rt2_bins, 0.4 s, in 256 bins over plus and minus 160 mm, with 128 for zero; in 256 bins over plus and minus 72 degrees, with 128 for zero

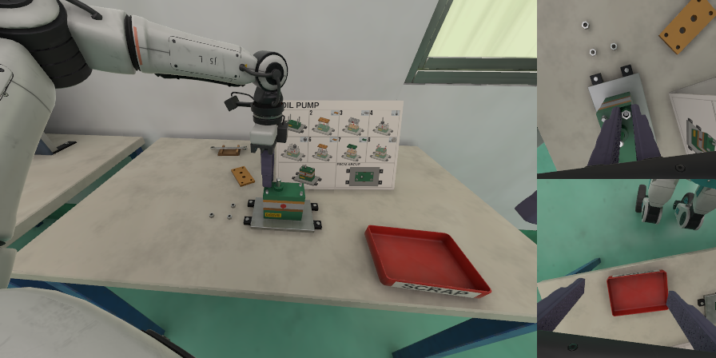R 400 -259 273, 0 1 -100, 0 100 1, 128. L 502 191 121, 0 0 -100, 98 21 0, 17. Base. Head 24 38. Camera 149 35 429, 72 32 -62, 40 -92 0

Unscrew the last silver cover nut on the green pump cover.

0 128 128 128 128 128 128 0 128 128 137 128 128 97 213 128 128 128 128 128
